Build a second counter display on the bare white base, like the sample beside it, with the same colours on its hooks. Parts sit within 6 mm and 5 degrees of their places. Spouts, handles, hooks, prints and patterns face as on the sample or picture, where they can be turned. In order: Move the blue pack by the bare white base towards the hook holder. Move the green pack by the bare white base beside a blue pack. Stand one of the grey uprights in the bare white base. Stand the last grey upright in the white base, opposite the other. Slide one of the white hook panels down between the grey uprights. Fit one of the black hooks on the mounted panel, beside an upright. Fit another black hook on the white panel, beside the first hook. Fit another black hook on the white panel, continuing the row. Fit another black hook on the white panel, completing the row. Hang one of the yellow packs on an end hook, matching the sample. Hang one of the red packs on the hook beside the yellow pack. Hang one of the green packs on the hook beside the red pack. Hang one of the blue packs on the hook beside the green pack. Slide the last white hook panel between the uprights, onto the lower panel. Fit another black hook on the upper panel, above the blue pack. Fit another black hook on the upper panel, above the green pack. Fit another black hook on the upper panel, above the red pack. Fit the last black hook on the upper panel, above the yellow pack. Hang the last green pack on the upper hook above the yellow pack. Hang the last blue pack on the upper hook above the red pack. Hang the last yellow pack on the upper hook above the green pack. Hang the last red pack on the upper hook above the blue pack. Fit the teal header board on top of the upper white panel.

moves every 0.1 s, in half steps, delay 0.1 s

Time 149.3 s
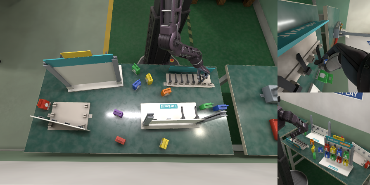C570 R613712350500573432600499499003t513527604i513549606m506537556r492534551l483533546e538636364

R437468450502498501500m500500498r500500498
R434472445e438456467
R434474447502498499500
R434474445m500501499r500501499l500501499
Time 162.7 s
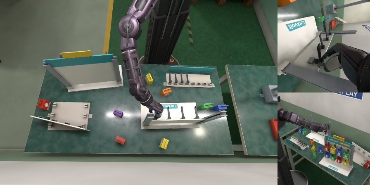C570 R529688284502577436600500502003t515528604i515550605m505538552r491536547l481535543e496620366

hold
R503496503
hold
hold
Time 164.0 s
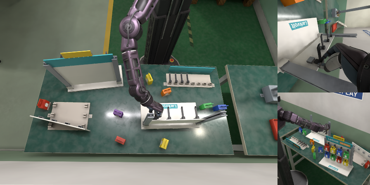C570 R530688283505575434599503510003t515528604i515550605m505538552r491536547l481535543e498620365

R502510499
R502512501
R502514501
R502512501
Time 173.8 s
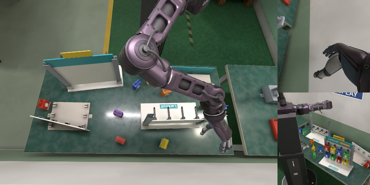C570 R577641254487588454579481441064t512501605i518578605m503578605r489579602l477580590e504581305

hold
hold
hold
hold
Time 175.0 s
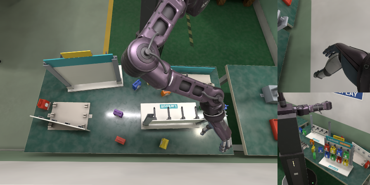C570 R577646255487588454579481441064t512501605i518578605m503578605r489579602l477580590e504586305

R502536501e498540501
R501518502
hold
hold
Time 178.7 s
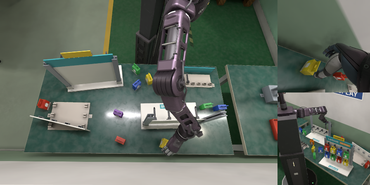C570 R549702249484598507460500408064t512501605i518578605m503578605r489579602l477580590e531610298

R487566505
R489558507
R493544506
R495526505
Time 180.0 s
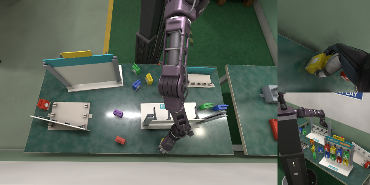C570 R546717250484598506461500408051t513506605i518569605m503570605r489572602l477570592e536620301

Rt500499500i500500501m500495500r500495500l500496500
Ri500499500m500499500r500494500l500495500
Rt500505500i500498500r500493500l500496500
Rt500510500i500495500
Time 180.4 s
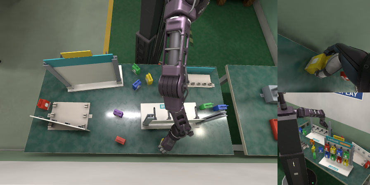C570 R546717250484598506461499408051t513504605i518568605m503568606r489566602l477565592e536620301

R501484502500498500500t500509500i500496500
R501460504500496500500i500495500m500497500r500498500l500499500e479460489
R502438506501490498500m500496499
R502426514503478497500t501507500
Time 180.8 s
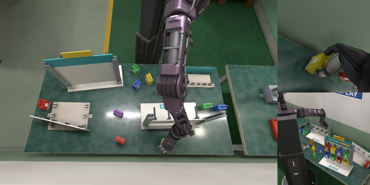C570 R546711250484599506464500407049t512507605i518568606m503569606r489563602l477564592e532614299

R503422520505468495500m500497499
R504422522505462495500
R506424521504460493500
R506424521504460493500
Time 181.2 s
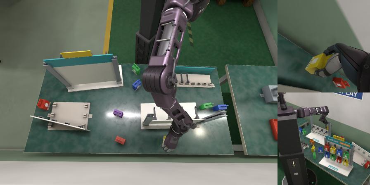C570 R547696254486599505487504401049t513506605i518568606m503568605r489562602l477564592e516602300

R506426521504460493500
R504426522505460495500
R503430526505460495500
R500434531505460495500
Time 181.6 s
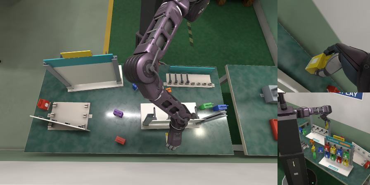C570 R548681258489599505515506401049t513506605i518568606m503568605r489562602l477564592e502595306

R497444538504460493500
R495452543504460493500
R490462550505460495500
R488470559505460495500e447492551
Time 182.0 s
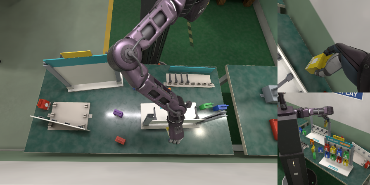C570 R547672266492600505541508409049t513506605i518568606m503568605r489562602l477564592e490591314

R485482568505460495500e446494553
R480494575504462493500
R478506580505464495500
R476516583505466495500
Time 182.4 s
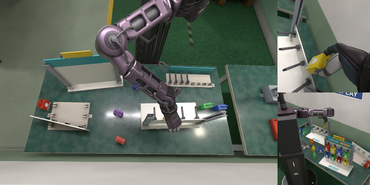C570 R543670280495600505564508423049t513506605i518568606m503568605r489562602l477564592e481590325

R476522581505468495500
R475528579505472497500
R475534577505472497500
R474538573503470497500
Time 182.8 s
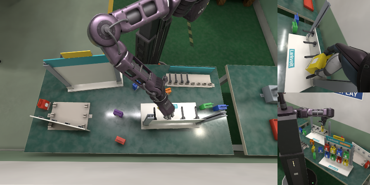C570 R538675295496600507578507438049t513506605i518568606m503568605r489562602l477564592e477586331

R476542566503468495500
R476546560505464495500
R479548547505462495500t499507499m500498500
R483550529505460495500
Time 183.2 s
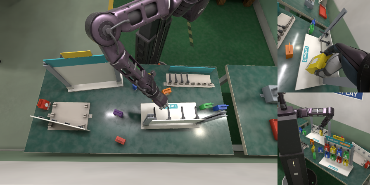C570 R532684307498600509591505459049t513506605i518568606m503568605r489562602l477564592e479584328

R487550514505460495500
R491550504505460495500
R495548495505460495500
R494544485505464495500
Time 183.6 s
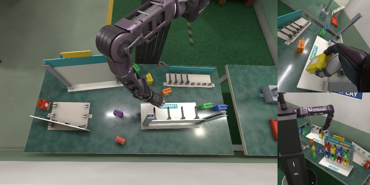C570 R530693308500599511599502485049t512507604i518568606m503569605r489562602l477564592e489587316

R495538481505470497500
R497528482503478497500t501507500
R501516487502484499500
R502506493
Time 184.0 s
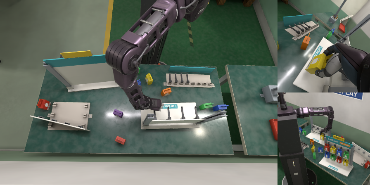C570 R529700304500599514600499503049t512507604i518568606m503569605r489562602l477564592e493594312

hold
hold
hold
R503498487496502499500
R504498476491504496500
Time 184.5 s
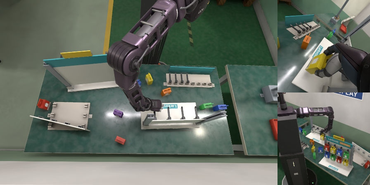C570 R529700304500599513600500503049t512507604i518568606m503569605r489562602l477564592e493594312

R503500472487502497500
R503502479487502499500
R501502481487500499500
R502502485487500499500
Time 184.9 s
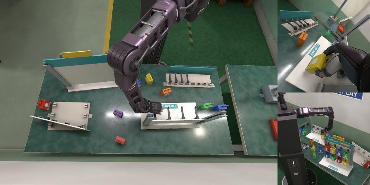C570 R530700299502600506600498501049t512507604i518568606m503569605r489562602l477564592e494595312

R502502485487500499500
R503500487487500499500t502507500i499495499
R501500487487500499500
R501500487486500502500
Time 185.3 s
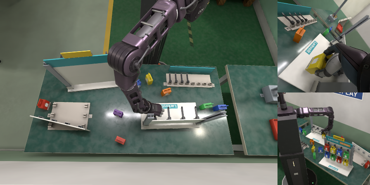C570 R530700295503600498600497502049t513506604i517568605m503569605r489562602l477564592e494595312

R501500487486500502500
R503500487487500499500
R503504489489500499500
R502506491490500501500t499508500
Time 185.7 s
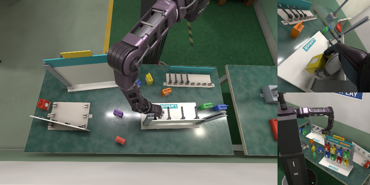C570 R530701292503599489600498502049t514506604i517568605m503568605r489562602l477564592e494595312

hold
R502502499
R502500501
hold
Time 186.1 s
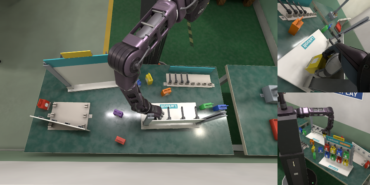C570 R530702291502599486600498502049t513506604i517568605m503568605r489562602l477564592e494596312

hold
hold
hold
R505500503499500498500
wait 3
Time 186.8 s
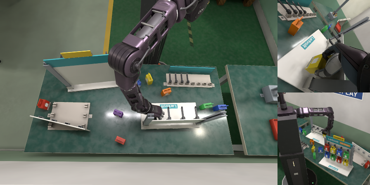C570 R530702291503599485600497502049t512506604i517568605m503568605r489562602l477564592e494596312

R502494506504500501500
R501492510511500501500
R500492515513500503500
R498496517515500502500
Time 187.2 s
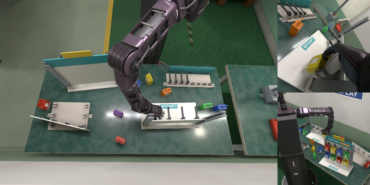C570 R530701293502599490600498502049t512506604i517568605m503568605r489562602l477564592e494595312

R500496516515500500500
R500498516515500500500
R502498516513500501500
R500498516513500501500
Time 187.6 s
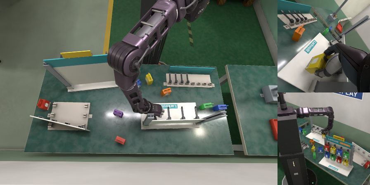C570 R530701296502600499600498502049t512506604i517568605m503568605r489562602l477564592e494595312

R501496518513500501500
R501494518515500500500
R501496520515500500500
R501498520515500500500
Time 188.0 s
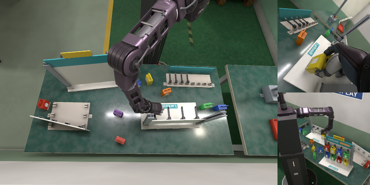C570 R530700299502600509600498502049t512506604i517568605m503568605r489562602l477564592e494595312

R502498524513500501500
R502498522513500501500
hold
R502500506
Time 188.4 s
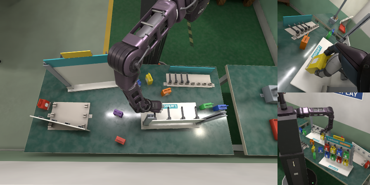C570 R530700304501598517600498501049t512506604i517568605m503568605r489562602l477564592e494595312

hold
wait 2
R501498496496498499500
R502498491490498501500
R503498487488498501500
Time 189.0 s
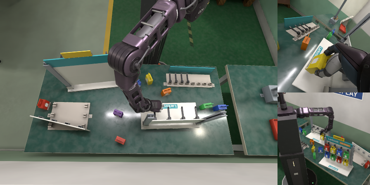C570 R530700303502599516600498502049t512506604i517568605m503568605r489562602l477564592e494595312

R503498487486498502500
R502500485485498500500
R502500485485500500500
R502502485487500499500
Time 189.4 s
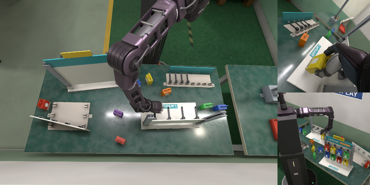C570 R530700300501600507600499504049t512506604i517568605m503568605r489562602l477564592e494594312

R502502485488500501500
R502502485487500499500
R502502485485500500500t499507500i501495500
R503500487485500500500
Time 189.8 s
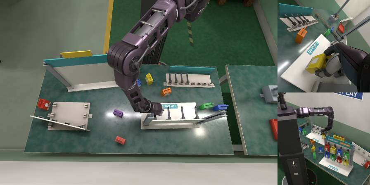C570 R530700297501600498600499504049t512506604i517568605m503568605r489562602l477564592e494594312

R503500487486500502500
R501500487487500499500
R501502487487500499500
R501504489487500499500
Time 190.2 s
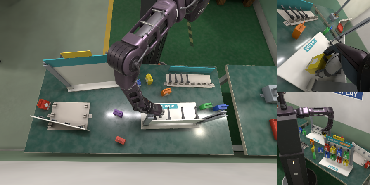C570 R530701293501599489600499504049t511506604i518568605m503568605r489562602l477564592e494595312

R502506491490500501500t501508500
R503504495
hold
R502500501498500501500
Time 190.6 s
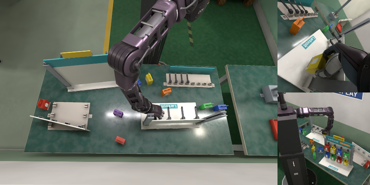C570 R530702291501599484600499504049t512506604i518568605m503568605r489562602l477564592e494595312

hold
hold
hold
Rt501504500i500498500m500499500
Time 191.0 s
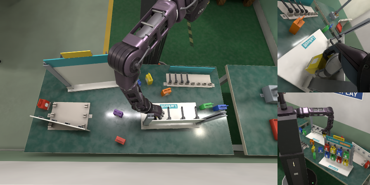C570 R530702291501599483600499504049t512506604i518568605m503568605r489562602l477564592e494595312

Rt501500500i500499500m500499500
Rt500498500i500502500m500502500r500502500l500502500
Rt500496500i500504500m500505500r500505500l500505500
Rt500493500i500511500m500510500r500512500l500511500
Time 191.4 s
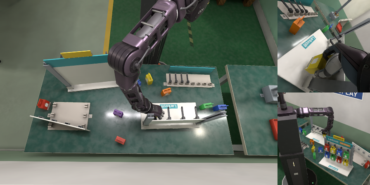C570 R530702291501599483600499504053t512504604i518570606m503570606r489564602l477566592e494595312

Rt500494500i500509500r500513500l500513498
Rt500498500m500505500r500511500
Ri500501500
R501486504
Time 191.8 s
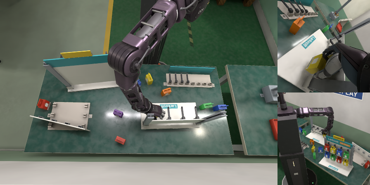C570 R530702292501599483600499504066t512500604i518578606m503578606r489578603l477576591e494595312

R502464508
R501442510
R502432514t501501500
R517424510
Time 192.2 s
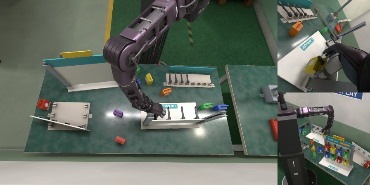C570 R530692293501598483600500504065t512500604i518578606m503578606r489578603l477576591e490587315

R544418501
R556410483
R546406461
R525406438
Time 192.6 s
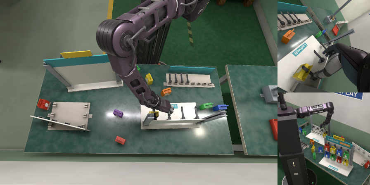C570 R538676290501598483600500504064t513501604i518578606m503578606r489578603l477576591e490574316

R510410419
R504418412501500498500
R504426412
R507438424
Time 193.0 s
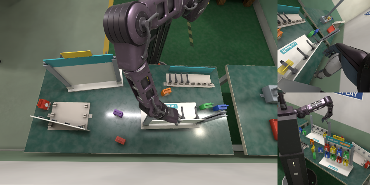C570 R539659274501599484600499504064t513501604i518578606m503578606r489578603l477576591e498563314

R508454442
R507470463
R504486482
hold
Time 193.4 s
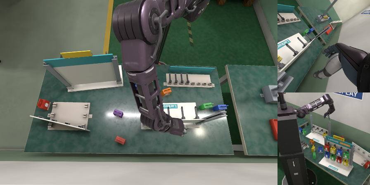C570 R540653265502599484600499504064t513501604i518578606m503578606r489578603l477576591e502561312

hold
hold
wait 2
B497496494
B493489485
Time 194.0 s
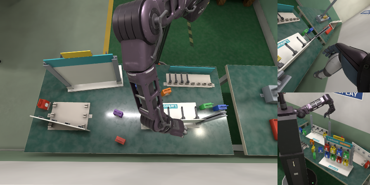C570 R540653265502599483600499504064t513501604i518578606m503578606r489578603l477576591e501561312

B487479474
B481471463
B475464453
B471459445
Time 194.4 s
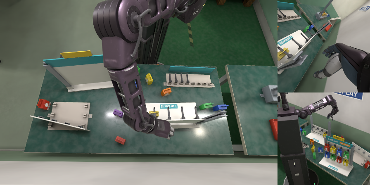C570 R517653263500599483600499495064t513501604i518578606m503578606r489578603l477576591e478561314

B468454439
B465450434
B463447430
B461446427
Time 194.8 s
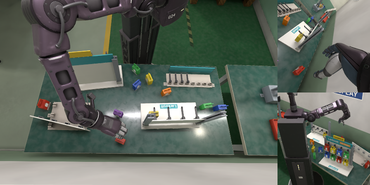C570 R467653268497599484597499477064t513501604i518578606m503578606r489578603l477576591e436561325

B462447428
B462448429
B464449432
B468454439
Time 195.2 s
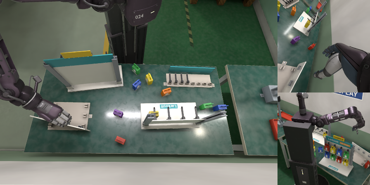C570 R411653284494599484590499457064t513501604i518578606m503578606r489578603l477576591e394561346

B471459445
B476465453
B481471462
B487479473
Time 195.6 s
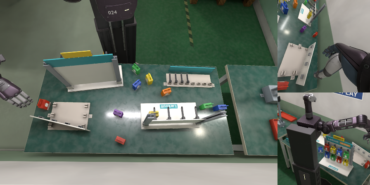C570 R373653303492599485583499444064t513501604i518578606m503578606r489578603l477576591e368561365

B491487483
hold
hold
hold
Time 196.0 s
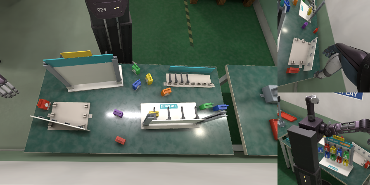C570 R363653309491599486581499441064t513501604i518578606m503578606r489578603l477576591e363561369

hold
hold
hold
hold
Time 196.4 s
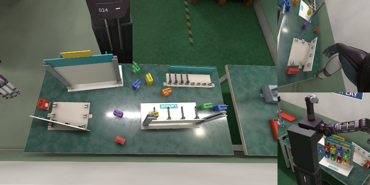C570 R364653309491599486581499441064t513501604i518578606m503578606r489578603l477576591e363561369

hold
hold
hold
hold
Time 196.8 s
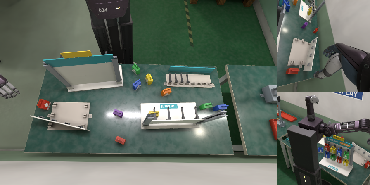C570 R364653309491599486581499441064t513501604i518578606m503578606r489578603l477576591e363561369

R504514499501508502500
R506528498499518502500
R507546496499530502500
R507552496499536504500
R507558496499540504500
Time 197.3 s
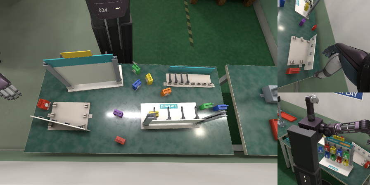C570 R364659308488598487572500430064t513501604i518578606m503578606r489578603l477576591e361566370

R507556494499540504500
R505556495499540504500
R503556495499540504500
R501554496497540505500
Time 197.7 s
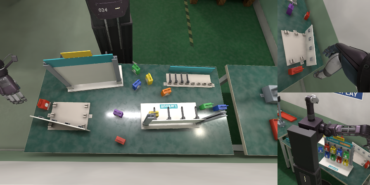C570 R364670307482598491550501413064t513501604i518578606m503578606r489578603l477576591e358577372

R503554495499540504500
R505556497499540504500
R504560499499540504500
R504562499497540505500
